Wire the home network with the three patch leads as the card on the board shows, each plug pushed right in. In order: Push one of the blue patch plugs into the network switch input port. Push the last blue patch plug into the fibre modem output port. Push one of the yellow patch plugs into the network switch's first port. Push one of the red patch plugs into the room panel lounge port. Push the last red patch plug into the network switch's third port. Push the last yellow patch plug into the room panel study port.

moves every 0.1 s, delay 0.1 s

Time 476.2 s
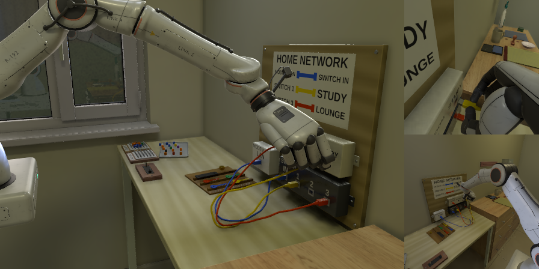C515 R569572445544588518537500407001t526551654i526582656m509564588r486561579l469560571e429481450

R502499501
R501499501
R501498501
R502499501
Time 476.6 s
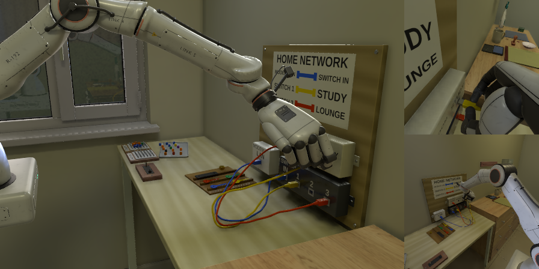C515 R570572446544588518537500407001t526551654i526582656m509564588r486561579l469560571e430481450

R502499501
R501499501
hold
hold
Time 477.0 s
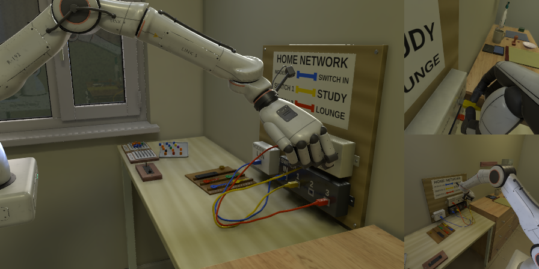C515 R571572446544588518537500407001t526551654i526582656m509564588r486561579l469560571e430482451

hold
R501498500500501500500
R502498501500502500500
R502499502500503500500t501508497m500500501
R503499502500503500500t501507498
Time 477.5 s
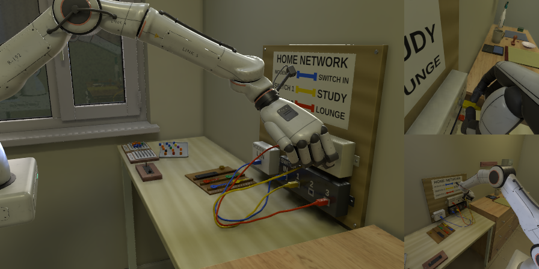C515 R572572446544588517535500406001t525551654i526582656m509564588r486561579l469560571e431483451

R504499502500503500500t501509497i501492496
R504499503t502510496i502490495
R505499503499501500500t502512495i502489494
R506499503t503514494i503487493
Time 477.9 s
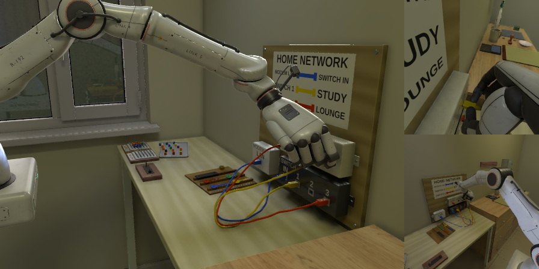C515 R573572447545588515532500405001t524551654i526582656m509564589r486561579l469560571e433486452

R506499503500501500500t504515493i503485492
R507499504t505516493
Rt504516493
R506499503500500500500
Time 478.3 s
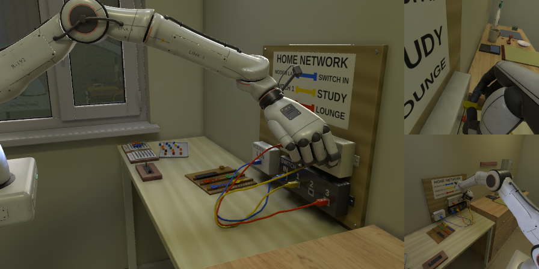C515 R574572447545588514530500405001t522552653i526582656m509564589r486561579l469560571e434488453

hold
hold
R502500501500497500500
R500500501500495500500
